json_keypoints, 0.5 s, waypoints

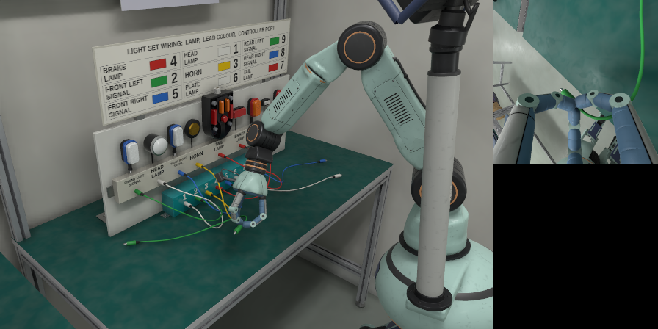R 374 252 123, -12 52 -85, -3 -85 -52, 3, tips 0 -9 129, 8 2 132, -10 3 132. Base. Camera -205 989 774, 54 -71 -44, -79 -62 2
{"arm": {"points": [388.3, 189.7, 224.8, 374.7, 261.5, 128.9, 373.9, 242.2, 117.3], "thumb": [0.0, -8.8, 128.8], "index": [8.3, 2.3, 132.4], "middle": [-9.9, 3.4, 132.1]}, "base": [0.0, 0.0, 0.000]}

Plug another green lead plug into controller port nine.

{"arm": {"points": [330.0, 57.5, 266.2, 348.5, 128.5, 170.6, 340.7, 113.4, 160.0], "thumb": [0.0, -6.9, 128.3], "index": [-2.7, -1.7, 125.4], "middle": [-0.4, 0.7, 125.9]}, "base": [-0.1, 0.0, 0.000]}
